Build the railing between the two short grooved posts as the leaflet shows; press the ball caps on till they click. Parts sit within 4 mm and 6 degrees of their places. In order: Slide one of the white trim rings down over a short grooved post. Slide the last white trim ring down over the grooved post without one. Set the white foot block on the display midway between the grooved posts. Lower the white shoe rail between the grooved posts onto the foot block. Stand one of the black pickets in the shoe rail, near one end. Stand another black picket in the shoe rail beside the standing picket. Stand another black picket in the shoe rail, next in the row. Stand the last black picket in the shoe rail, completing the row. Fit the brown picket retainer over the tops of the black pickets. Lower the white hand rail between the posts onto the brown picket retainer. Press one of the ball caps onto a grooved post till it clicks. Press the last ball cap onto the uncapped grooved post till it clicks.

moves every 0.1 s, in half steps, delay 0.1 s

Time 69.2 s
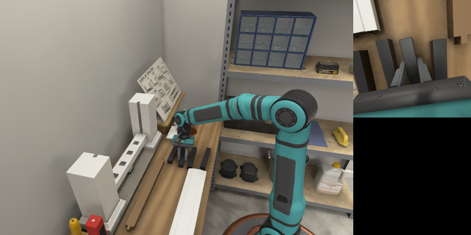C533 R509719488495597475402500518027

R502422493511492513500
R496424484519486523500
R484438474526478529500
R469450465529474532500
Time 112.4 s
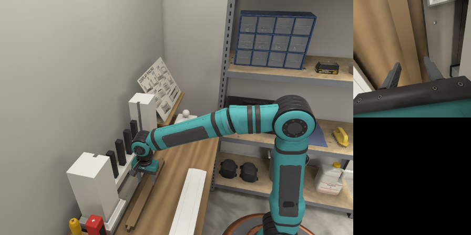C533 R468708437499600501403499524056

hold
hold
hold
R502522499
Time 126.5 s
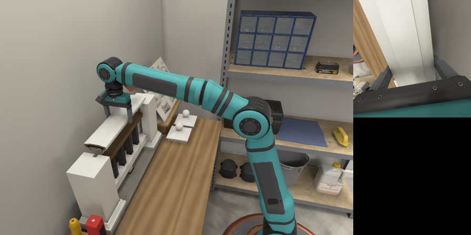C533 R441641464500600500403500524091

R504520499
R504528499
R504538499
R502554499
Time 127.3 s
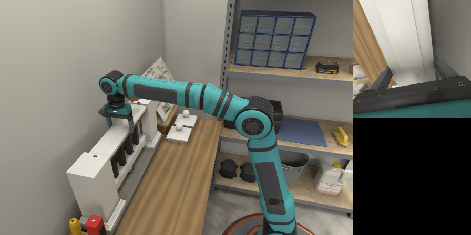C533 R441656464500600500403500524091

hold
hold
hold
hold
R504496499500500500513
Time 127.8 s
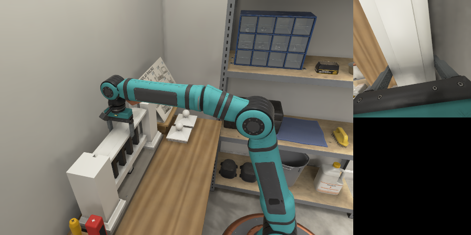C533 R441659464500600500403500524091

R504494499
hold
R502488499
R503454501
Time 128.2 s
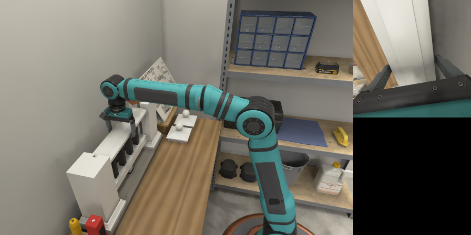C533 R441658464500600500403500524104

R508414503
R533400519
R564408540
R596432560
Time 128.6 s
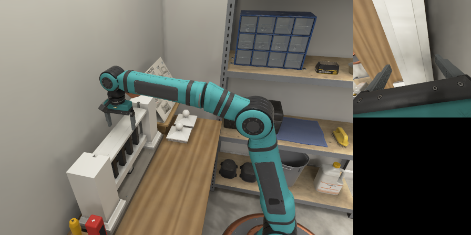C533 R444646466500600500403500524104

R616450573
R623468581
R625478587
R623492592
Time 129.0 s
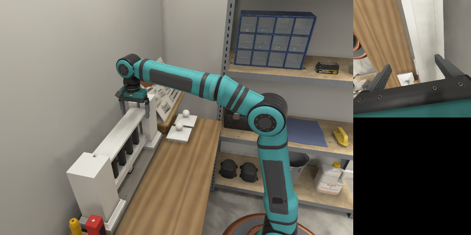C533 R461640478500600499403500524104

R620502595
R614518602
R607530605
R600540610
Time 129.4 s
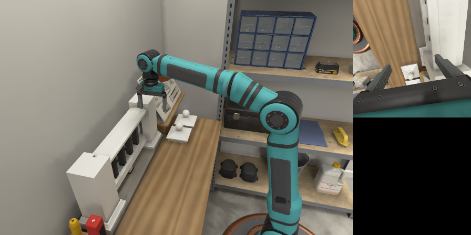C533 R478642493500600499403500524104

R593548610
R590556611
R583564612
R580568613
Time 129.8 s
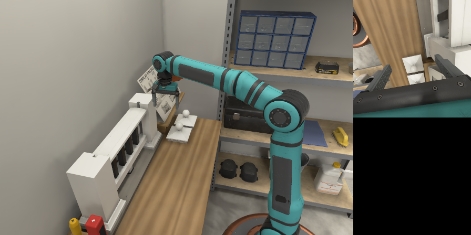C533 R492650510500600499403500524104

R575572613
R572572614
R570572615
R567572618
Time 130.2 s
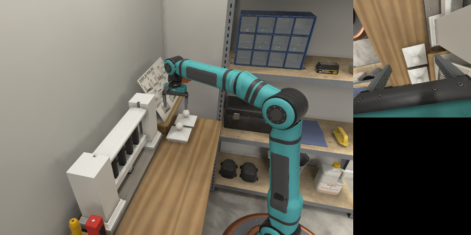C533 R503661527500600499403500524104

R563570619
R558568623
R551566628
R542562632
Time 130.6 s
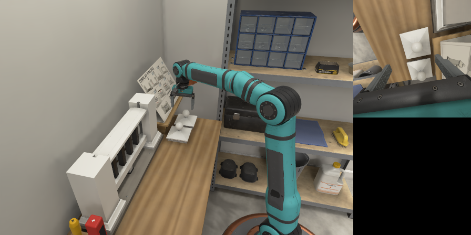C533 R512672546500600499403500524104

R533558637
R521554640
R512550639
R507560619
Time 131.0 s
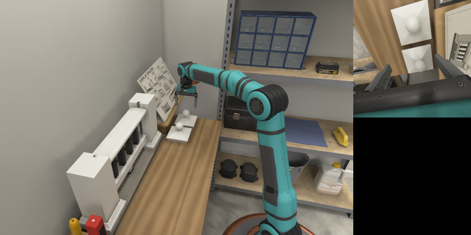C533 R516681567500600499403500524104

R503568593
R503556559
hold
hold
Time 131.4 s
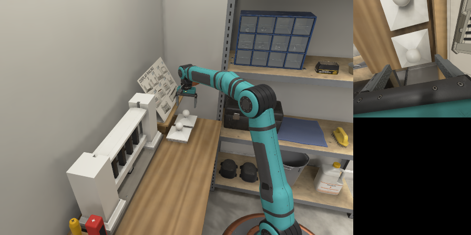C533 R516690579500600499403500524104

hold
hold
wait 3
R499498496
hold
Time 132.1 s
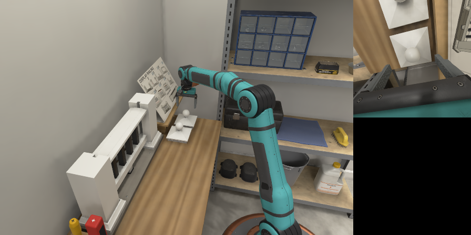C533 R516690579500600500403500524104

hold
R499510498500500500460
R499522498
R499542498
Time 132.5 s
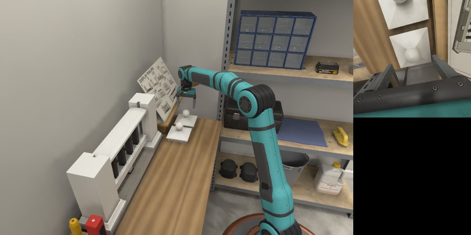C533 R516692579500600500403500524071

R502556499
R502566499
R502570499503500501500
R501570497
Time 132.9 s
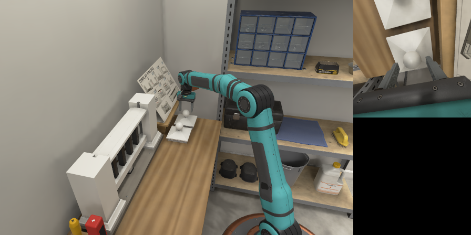C533 R516701579500600500403500524064

R501566497
R501548497
R501528497500500500500
hold
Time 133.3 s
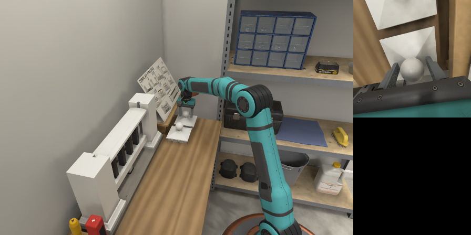C533 R516710579500600500403500524064

hold
hold
R502496499500500500460
R502496499500500500460
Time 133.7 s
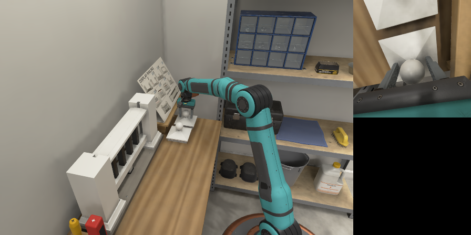C533 R516710579500600500403500524050

R502494499500500500460
R504488499500500500490
R518464495500500500490
R531434492500500500490
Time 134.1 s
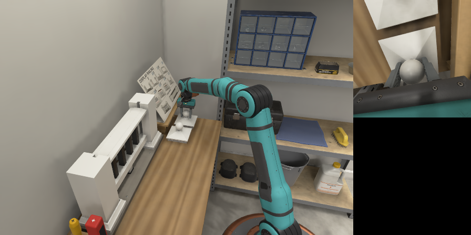C533 R516709579500600500403500524047

R545406483
R549388471
R532382449
R509378428
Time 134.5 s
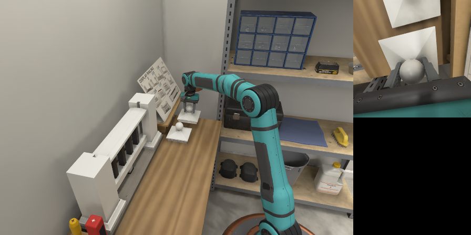C533 R523695576500600500403500524047

R488380413
R476382404
R471384402
R468386399
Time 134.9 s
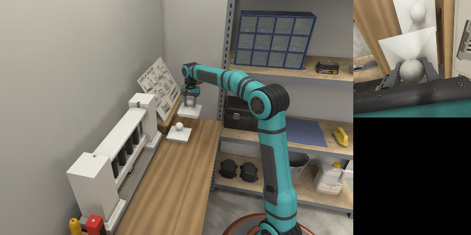C533 R520677562500600501403500524047

R466388400
R463388398
R461388399
R458388401
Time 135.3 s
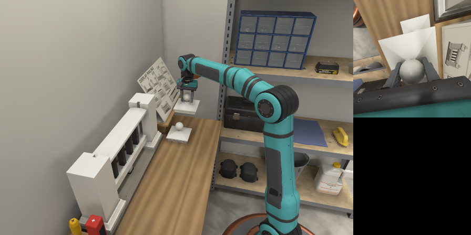C533 R515660547500600501403500524047

R454390402
R448392404
R439394408
R430396413
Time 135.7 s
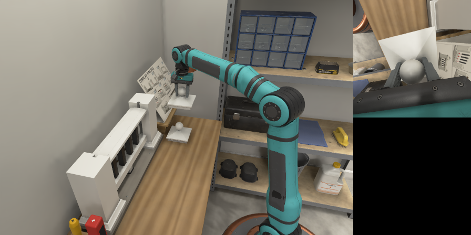C533 R507644533500600501403500524047

R416402421
R403410432
R385424452
R373440471
